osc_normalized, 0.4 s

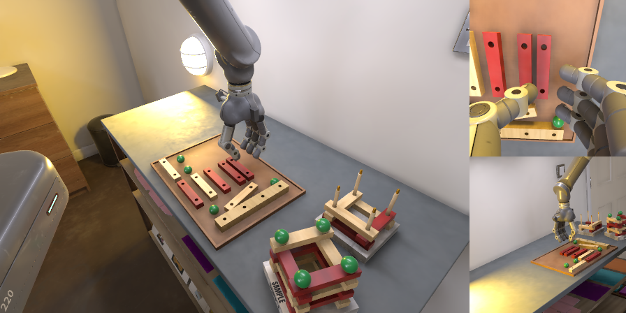R 488 419 84, 0 -1 -100, 91 41 0, 25, tips 0 -26 176, 30 23 179, 0 23 178, -30 23 178. Base. Camera 366 -195 531, 12 79 -60, 98 -20 -6

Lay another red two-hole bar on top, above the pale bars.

[-0.029, 0.047, -0.024, 0.000, 0.000, 0.000, 0.67, 0.000, 0.000, 0.000, 0.000, 0.000, 0.000, 0.000, 0.000, 0.000, 0.000, 0.000, 0.000, 0.000, 0.000, 0.000]
